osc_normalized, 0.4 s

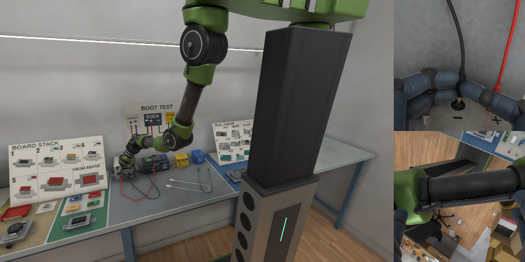R 170 -382 1563, -20 37 -91, 40 -82 -42, 126, tips 0 -75 146, 12 74 147, -12 74 147. L 483 499 877, 1 0 -100, 0 100 0, 2, tips 0 10 128, 12 -9 131, -12 -9 131. Base. Camera -509 480 1525, 87 -36 -35, -37 -93 2

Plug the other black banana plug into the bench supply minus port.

[0.000, 0.000, 0.000, 0.000, 0.000, 0.000, -1.00, 0.000, 0.000, 0.000, 0.000, 0.000, 0.000, 0.000, 0.000, 0.000, 0.036, 0.001, -0.003, 0.000, 0.000, 0.000, 1.00, 0.000, 0.000, 0.000, 0.000, 0.000, 0.000, 0.000, 0.000, 0.000, 0.000, 0.000, 0.000]
